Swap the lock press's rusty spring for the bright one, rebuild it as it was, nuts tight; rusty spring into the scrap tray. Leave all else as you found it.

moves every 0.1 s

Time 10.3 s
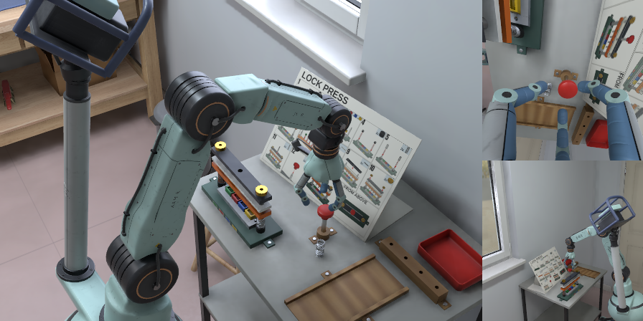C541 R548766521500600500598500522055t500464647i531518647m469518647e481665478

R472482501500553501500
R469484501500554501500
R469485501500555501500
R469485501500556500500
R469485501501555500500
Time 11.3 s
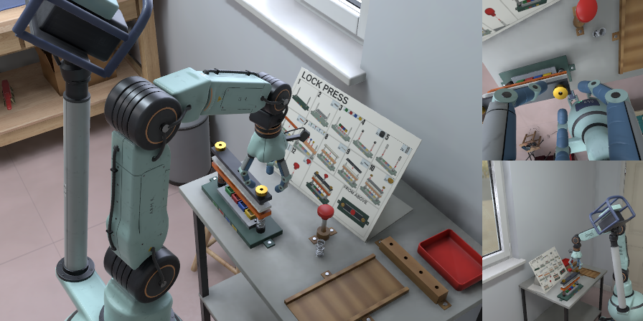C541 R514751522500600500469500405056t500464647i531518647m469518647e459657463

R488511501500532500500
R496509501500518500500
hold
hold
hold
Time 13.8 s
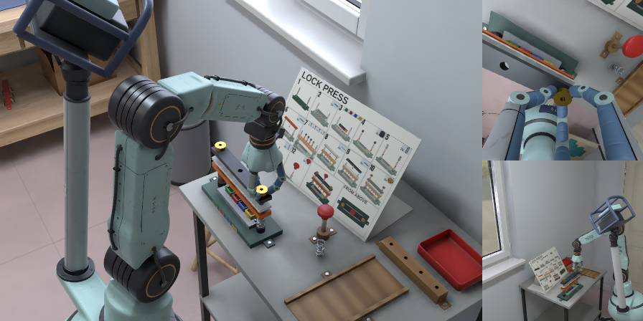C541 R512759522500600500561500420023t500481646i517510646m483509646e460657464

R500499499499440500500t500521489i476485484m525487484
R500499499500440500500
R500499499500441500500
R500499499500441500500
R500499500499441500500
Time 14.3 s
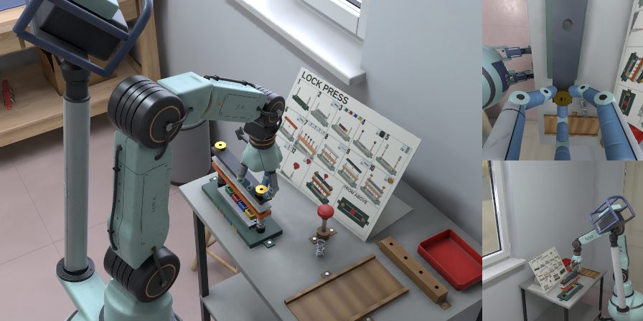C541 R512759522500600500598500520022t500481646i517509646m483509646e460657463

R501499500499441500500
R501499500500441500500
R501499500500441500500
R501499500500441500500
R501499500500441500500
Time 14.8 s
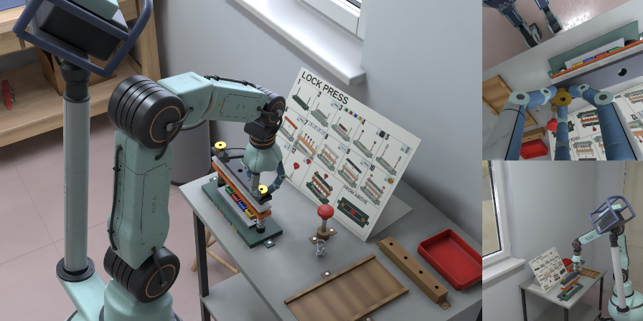C541 R512759522500600500526500596022t500481646i516509646m483509646e460657464

R501499500500441499500
R500499501500440499500
R500499501500440500500
R500499501500441500500
R500499501500441499500
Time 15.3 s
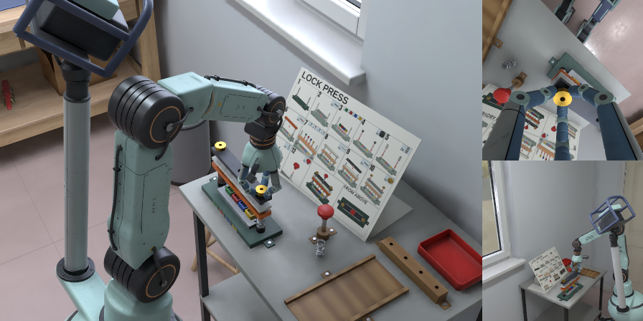C541 R512759522500600500433500574022t500481646i516509646m483509646e460657463

R500499501500441499500i476487485
R500499501500440500500
R500499501500440500500
R499499501500440500500
R499499501500445500500
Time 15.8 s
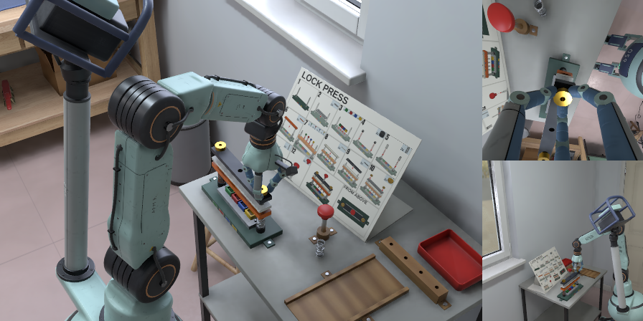C541 R512759522500600500404500473022t500481646i516510646m483509646e460657464

R499500501500465500500
R499500500500488500500
hold
hold
R499499500500502500500t500516492i482489490m519490489
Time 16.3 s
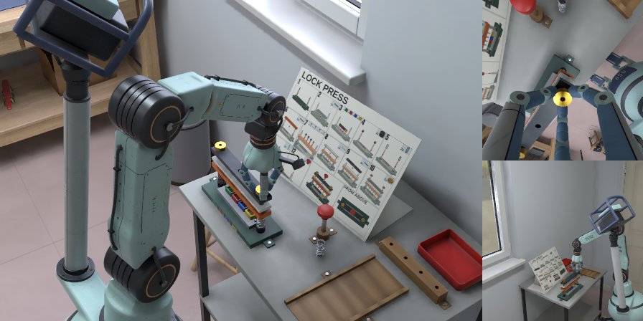C541 R512759522500600500417500444022t500481646i516510646m483509646e460657464

R499499500500508500500t500506498i493496497m507496497
R499500500501528500500t500499500i501501500m499500500
R499500500501549500500t500497500i502502500m497501500
R499500500500557500500t500496500i503503500m496502500
R500500501500559500500
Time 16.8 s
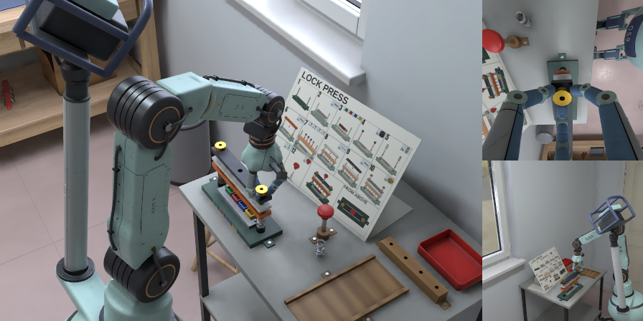C541 R512759522500600500400500502029t500478647i519511647m480511646e459657463

R500500500500560501500
R500500500500560501500t500498500
R500500500500561500500i501500500
R500500500500560500500
R500500500500560500500i501500500
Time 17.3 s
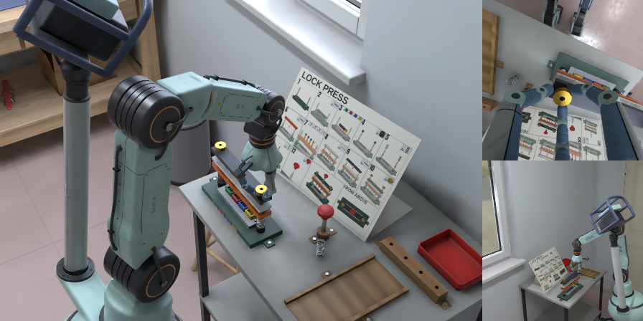C541 R512759522500600500469500595034t500475647i521512647m478512646e460657463

R501500500500560500500m500501500
R500500500500560500500
R500500500501559500500
R500500500501560500500
R500500500500560500500
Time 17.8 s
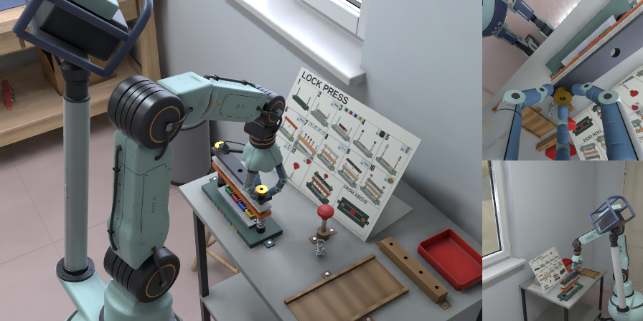C541 R512759522500600500572500569034t500475647i522513647m478513646e460657463

R500500500500560500500
R500500500500561500500
R500500500500560500500
R500500500501560500500
R500500500501559500500
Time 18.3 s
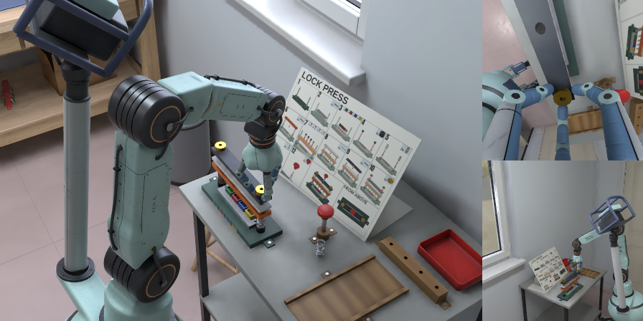C541 R512759522500600500597500475034t500475647i522513647m478513646e460657464

R500500500500560500500
R500500500500560500500
R500500500500560500500
R500500500500560500500
R500500500500560500500
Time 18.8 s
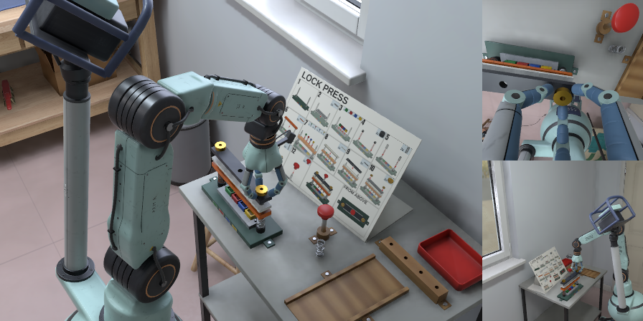C541 R512759522500600500509500400034t500475647i522513647m478513646e460657464

R500500500501559500500
R500500500501556500500
R500500500500535500500
R500500500500513500500
R500500500500502500500
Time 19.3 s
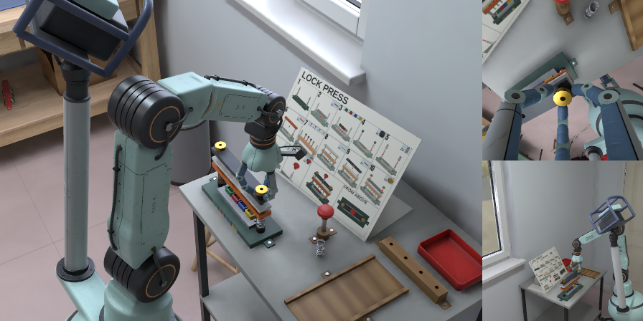C541 R512759522500600501446500416034t500475647i522513647m478513646e460657463

hold
Rt500506500i495497500m504497500
R500500500500499500500
R500500500500498500500t500506500
R500500500500497500500t500501500i499500500m504498500
R499500500500495500500t500503499i497498499m502499499
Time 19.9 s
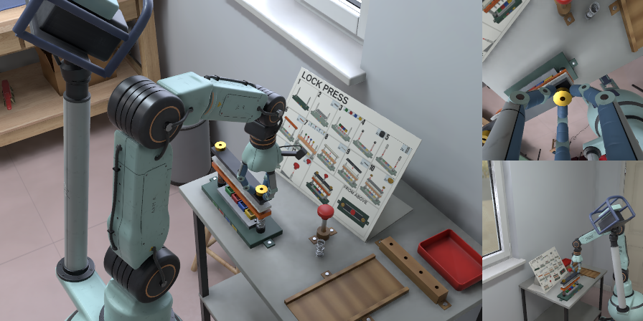C541 R512759522500600501449500414026t500479647i519511647m481511647e460657463

R499500500500493500500t500507497i492495496m507496497
R500500500500488500500t500510495i489493494m510495495
R500500500499470500500t500509496i489493495
R500500500499451500500
R499499500500443500500t500509496
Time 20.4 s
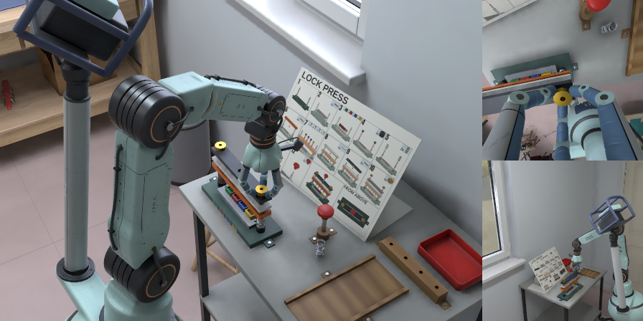C541 R512759522500600500492500400024t500481647i517510646m483510646e460657464

R499499500500442500500t500510496i489493495m511494495
R500499500500441500500t500511495i487492493m512493494
R500499499500441500500i486491492m513493493
R500499499500441500500t500511495i486491493
R500499500500441500500
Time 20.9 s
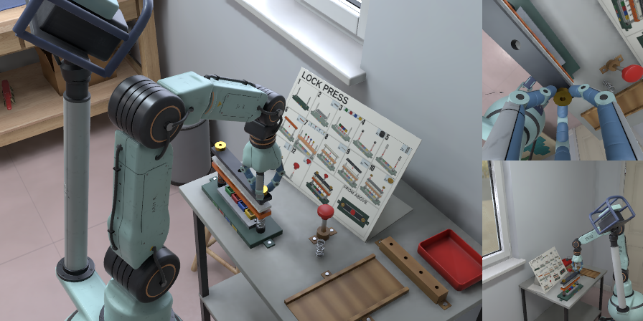C541 R512759522500600500585500448023t500481647i517510646m483510646e460657464

R500499500500442500500
R500499499500441500500
R500499500500442500500
R500499500500442500500
R500499500500441500500
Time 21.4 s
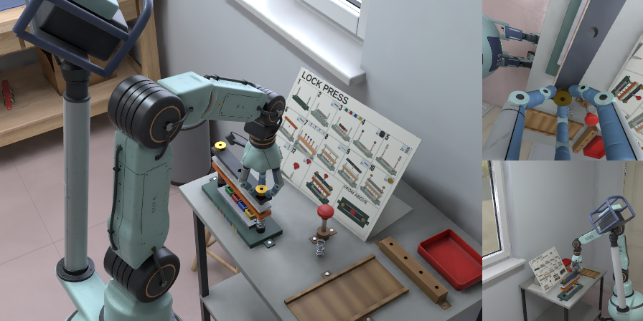C541 R512759522500600500586500551023t500481647i517510646m483510646e460657463

R500499500500440500500
R501499500500441499500
R501499500500441499500
R500499500499441500500
R500500500499441500500
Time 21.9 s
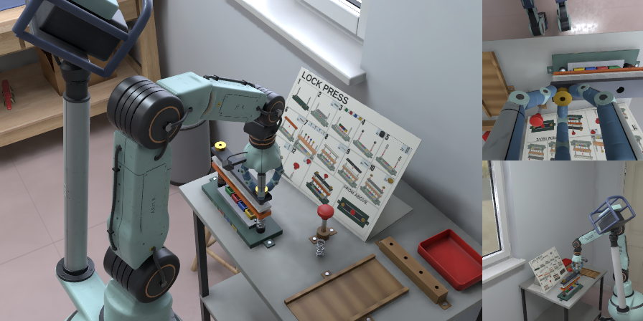C541 R512759522500600500492500600023t500481647i517510647m483510646e460657463

R500499500500442500500
R500499500500441500500
R500499501500441500500
R500499501500442499500
R500499500500442499500
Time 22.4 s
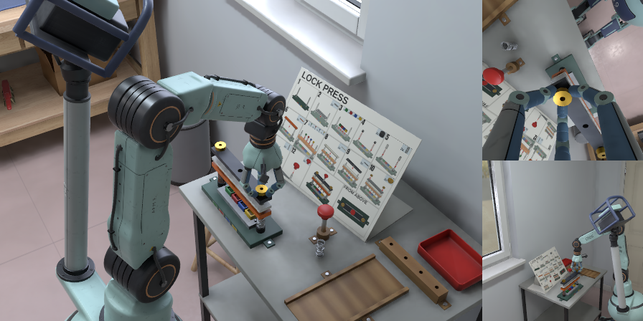C541 R512759522500600500408500538023t500481647i517510647m483510646e460657463

R500499500500442500500
R500499501500441500500
R500499501500445500500
R499499500500466500500
R499500500500488500500
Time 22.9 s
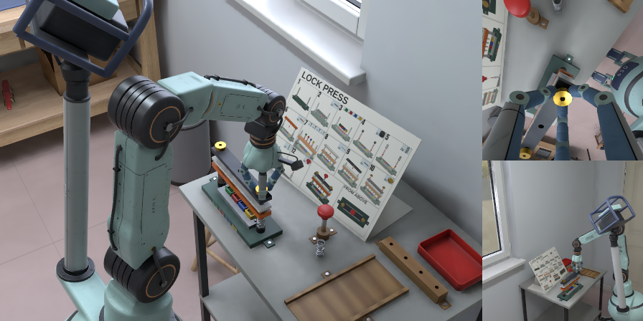C541 R512759522500600500415500447023t500481647i517510647m483510646e460657463

hold
hold
R500499500500502500500t500509497i490494495m510495496
R500499500500508500500t500503499i496498499m503498499
R499500500500528500500t500499500i501501500m499500500
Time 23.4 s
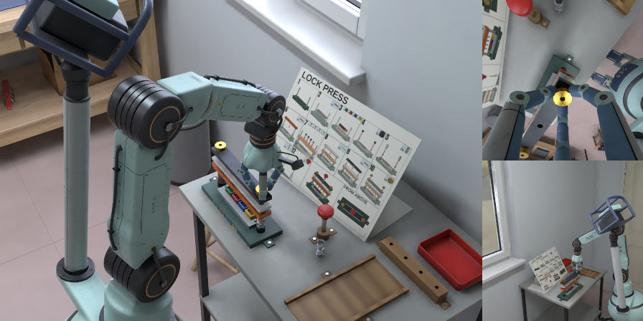C541 R512759522500600500413500450024t500480647i518509647m483510646e460657463

R499500500500548500500t500497500i502502500m497501500
R500500500500558500500t500496500i503502500m496502500
R500500500500559500500
R500500500501559500500t500497500i503502500
R500500500501560500500
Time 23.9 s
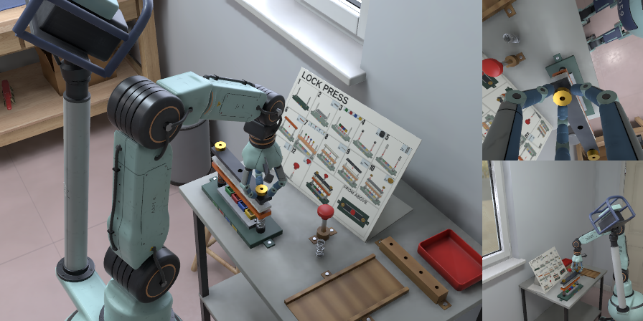C541 R512758522500600500412500547033t500476647i521512647m479512646e459657463

R500500500500559500500
R500500500500560501500
R500500500500560501500
R500500500500561500500
R500500501500560500500
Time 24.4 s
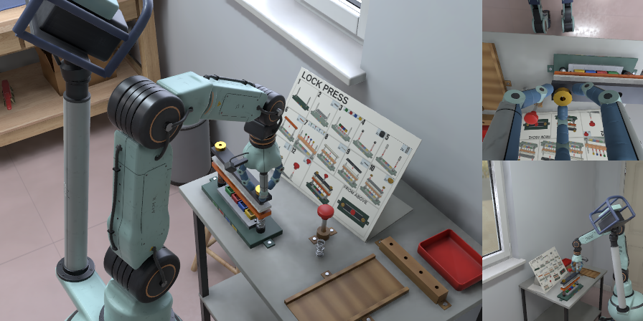C541 R512758522500600500503500600035t500474647i522513647m478513646e460657463

R500500500500560500500
R500500500500560500500
R500500500501559500500
R500500500501560500500
R500500500500560500500
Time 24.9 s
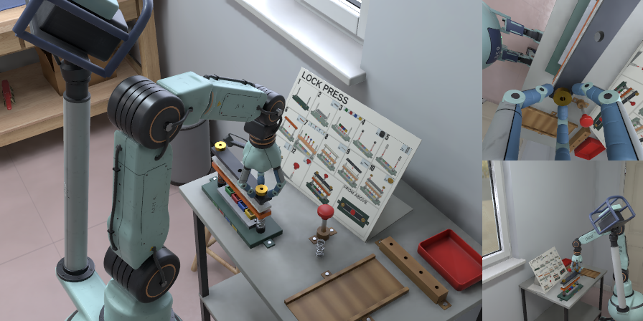C541 R512759522500600500586500551035t500474647i523513647m478513646e460657463

R500500500500560500500
R500500500500559500500
R500500500500559500500
R500500500501560500500
R500500500501560500500
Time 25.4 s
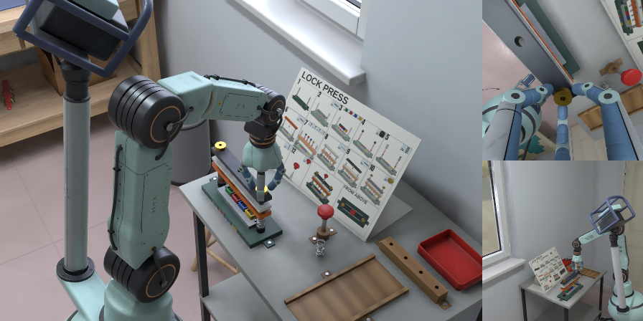C541 R512759522500600500583500444035t500474647i523513647m478513646e460657463

R500500500500559500500
R500500500500559500500
R500500500500559500500
R500500500500560500500
R500500500500555500500
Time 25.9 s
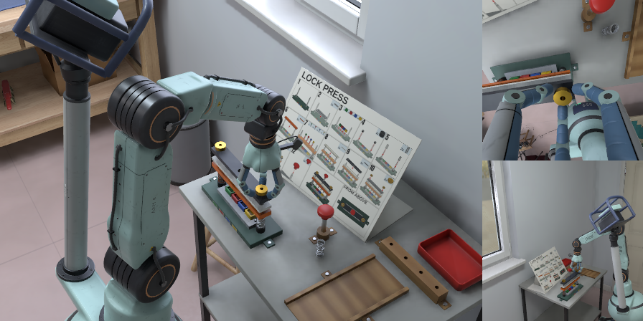C541 R512759522500600500474500403035t500474647i523513647m478513646e460657463

R500500500500534500500
R500500500500513500500
hold
hold
R500500500500498500500t500506499i495497499m504498500
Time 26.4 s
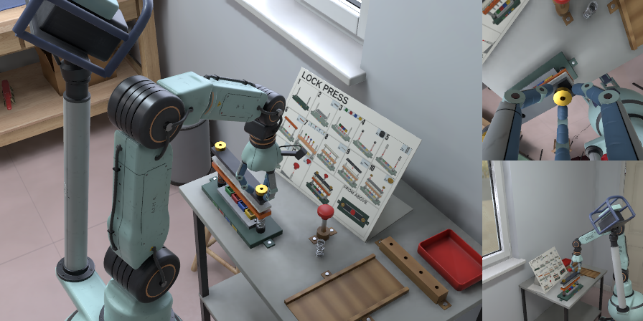C541 R512759522500600500446500416035t500474647i523513647m478513646e460657463

R500500500500497500500
R500500500500497500500t500506500i495497500m504498500
R500500500500496500500t500505500i498499500m504497500
R500500500500493500500t500499500i500501500m504497500
R500500500500488500500t500504498i495497498m505497498
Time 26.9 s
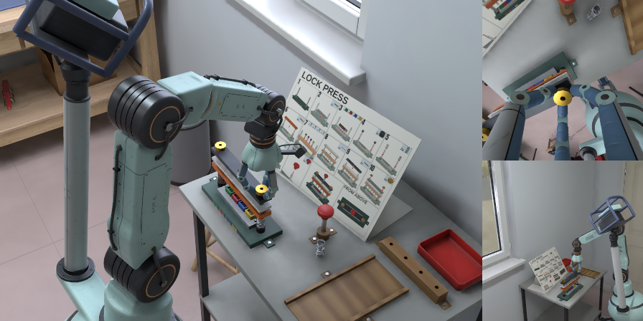C541 R512758522500600500453500412026t500480647i519512647m482510647e460657463

R500500500500470500500t500508496i490493495m509495495
R500500500500451500500m510496495
R500500500500442500500t500509496i490493495m510496495
R500499500500442500500t500509496i489492494m512495494
R500499500500441500500t500510496i488491494m513494494
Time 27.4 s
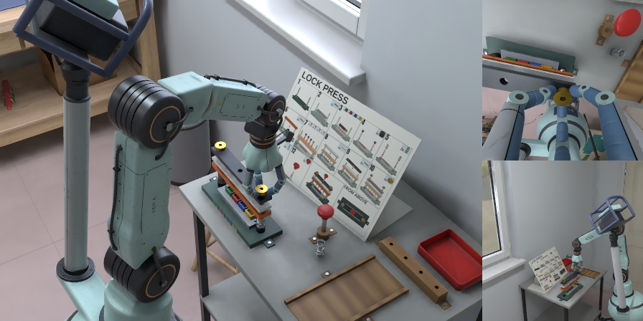C541 R512759522500600500524500403024t500480646i518511646m483509646e460657464

R500499500500441500500i487491493m514494493
R500499500500441500500t500511495
R500499500500440500500
R500499500500441500500
R500499500500442500500
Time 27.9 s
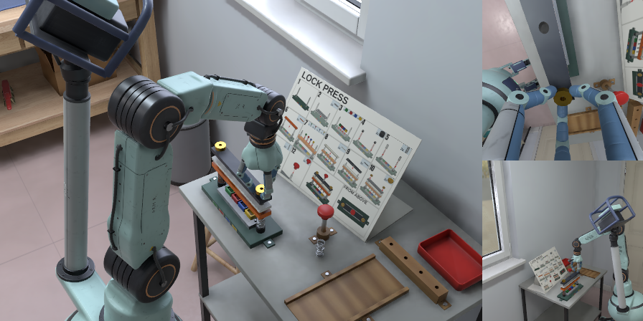C541 R512759522500600500599500489024t500481646i518510646m483509646e460657464

R500499500500442500500
R500499500500441500500
R500499500500442500500
R500499500500441500500
R500499500500440500500
